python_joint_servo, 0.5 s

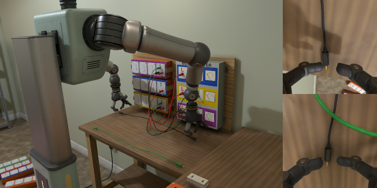R joints 72 32 -110 72 -53 -9 131, 569 -242 33, 8 0 -100, 100 0 8, 22, tips 0 -20 129, 23 103 129, 0 19 131, -23 101 130. L joints 74 42 -116 64 -47 2 119, 576 400 32, 7 1 -100, -100 -5 -7, 21, tips 0 20 129, 23 -101 130, 0 -18 131, -23 -103 129. Torso joints 892. Base. Camera -456 -908 626, 67 69 -28, 70 -71 -6
right.servo_j([1.252, 0.557, -1.924, 1.252, -0.933, -0.152, 2.280])
right.gripper.move(0.022)
right.move_thumb(0.000, -0.020, 0.129)
right.move_index(0.023, 0.103, 0.129)
right.move_middle(0.000, 0.019, 0.131)
right.move_ring(-0.023, 0.101, 0.130)
left.servo_j([1.286, 0.737, -2.029, 1.108, -0.828, 0.036, 2.075])
left.gripper.move(0.021)
left.move_thumb(0.000, 0.020, 0.129)
left.move_index(0.023, -0.101, 0.130)
left.move_middle(0.000, -0.018, 0.131)
left.move_ring(-0.023, -0.103, 0.129)
torso.move(0.892)
base.move(0.000, 0.000, 0.000)

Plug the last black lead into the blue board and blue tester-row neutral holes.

right.servo_j([1.188, 0.522, -1.882, 1.174, -0.926, -0.172, 2.403])
right.move_thumb(0.000, -0.021, 0.129)
right.move_index(0.023, 0.102, 0.129)
right.move_ring(-0.023, 0.104, 0.128)
left.servo_j([1.222, 0.655, -1.995, 0.972, -0.822, 0.047, 2.155])
left.move_index(0.023, -0.103, 0.129)
left.move_middle(0.000, -0.019, 0.131)
left.move_ring(-0.023, -0.102, 0.129)
